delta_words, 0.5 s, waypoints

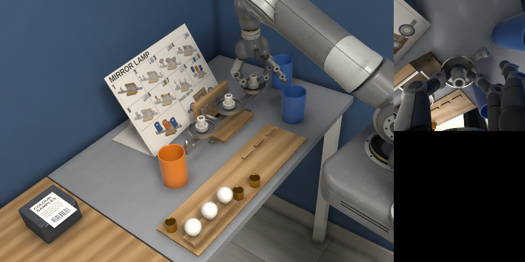R 123 839 1322, 3 100 1, 98 -3 22, 33, tips 0 -30 175, 30 98 175, 0 26 178, -30 102 173. Base. Camera 948, -6 62 78, 100 9 0

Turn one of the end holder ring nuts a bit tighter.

R left 1 cw 12 close 15t500522492i500496501m500464483r500504498 B499500500
